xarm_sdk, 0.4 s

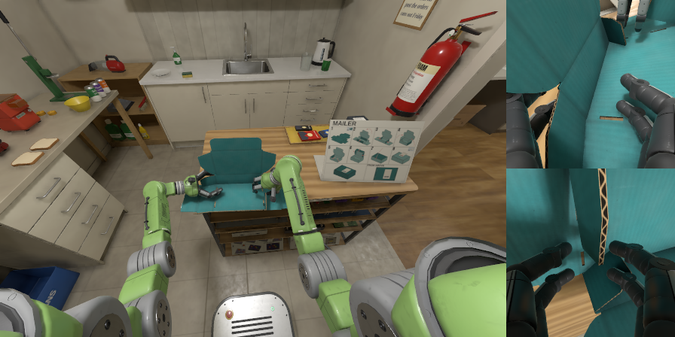R 555 -98 897, 33 27 -90, 6 95 31, 42, tips 18 -28 147, 18 29 147, -18 28 146, -18 -29 146. L 609 114 904, 30 -91 -28, -91 -18 -38, 67, tips 18 42 147, 18 -41 146, -18 -41 147, -18 41 147. Base. Head -6 48. Camera 104 -9 1547, 67 -7 -74, -10 -99 0
right.set_servo_cartesian([555.2, -98.4, 897.4, 161.2, 17.1, 170.9])
right.set_gripper_position(281)
right.move_thumb(18.4, -28.5, 146.5)
right.move_index(18.4, 29.2, 147.0)
right.move_middle(-18.4, 28.0, 146.2)
right.move_ring(-18.4, -29.0, 146.3)
left.set_servo_cartesian([609.0, 114.3, 904.1, -126.0, -61.9, -129.0])
left.set_gripper_position(453)
left.move_thumb(18.4, 41.7, 146.8)
left.move_index(18.4, -41.5, 146.3)
left.move_middle(-18.4, -41.3, 146.6)
left.move_ring(-18.4, 41.5, 146.5)
base.move(0.0, 0.0, 0.0)
head.move(-5.7, 48.2)

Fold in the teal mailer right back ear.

right.set_servo_cartesian([583.9, -77.5, 896.2, 161.1, 16.9, 170.8])
right.set_gripper_position(280)
right.move_index(18.4, 29.5, 147.1)
right.move_middle(-18.4, 30.0, 147.2)
right.move_ring(-18.4, -29.8, 146.3)
left.set_servo_cartesian([607.3, 112.8, 886.5, -124.5, -60.2, -130.4])
left.set_gripper_position(441)
left.move_thumb(18.8, 41.7, 146.8)
left.move_index(18.4, -39.8, 146.3)
left.move_middle(-18.4, -41.2, 146.6)
left.move_ring(-18.4, 59.3, 146.1)
base.move(0.1, 0.0, 0.0)
head.move(-5.8, 48.2)
